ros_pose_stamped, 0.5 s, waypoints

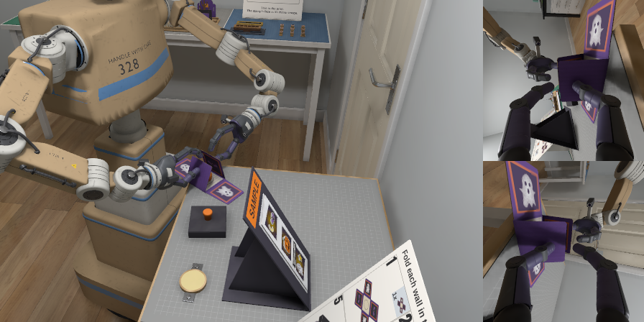R 377 -181 76, 30 91 -28, 9 26 96, 29, tips 0 -22 146, 0 23 147. L 399 -116 77, -31 -91 -27, 9 26 -96, 29, tips 0 23 146, 0 -23 147. Base. Camera 818 -936 727, -30 74 -59, 92 39 1
right_pose: {position: {x: 0.3766, y: -0.1810, z: 0.0762}, orientation: {x: 0.128, y: 0.789, z: 0.593, w: 0.097}}
right_gripper: {position: 0.0287}
right_thumb: {thumb_x: 0.0000, thumb_y: -0.0224, thumb_z: 0.1457}
right_index: {index_x: 0.0000, index_y: 0.0230, index_z: 0.1468}
left_pose: {position: {x: 0.3986, y: -0.1164, z: 0.0767}, orientation: {x: -0.129, y: -0.788, z: 0.594, w: 0.098}}
left_gripper: {position: 0.0292}
left_thumb: {thumb_x: 0.0000, thumb_y: 0.0229, thumb_z: 0.1464}
left_index: {index_x: 0.0000, index_y: -0.0229, index_z: 0.1468}
base: {forward: 0.0000, left: 0.0000, turn_left: 0.000}

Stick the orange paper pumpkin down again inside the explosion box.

right_pose: {position: {x: 0.3618, y: -0.2295, z: 0.0790}, orientation: {x: 0.138, y: 0.837, z: 0.523, w: 0.084}}
right_gripper: {position: 0.0513}
right_thumb: {thumb_x: 0.0000, thumb_y: -0.0366, thumb_z: 0.1457}
right_index: {index_x: 0.0000, index_y: 0.0320, index_z: 0.1468}
left_pose: {position: {x: 0.4040, y: -0.0992, z: 0.0745}, orientation: {x: -0.132, y: -0.802, z: 0.574, w: 0.095}}
left_gripper: {position: 0.0505}
left_thumb: {thumb_x: 0.0000, thumb_y: 0.0356, thumb_z: 0.1453}
left_index: {index_x: 0.0000, index_y: -0.0319, index_z: 0.1468}
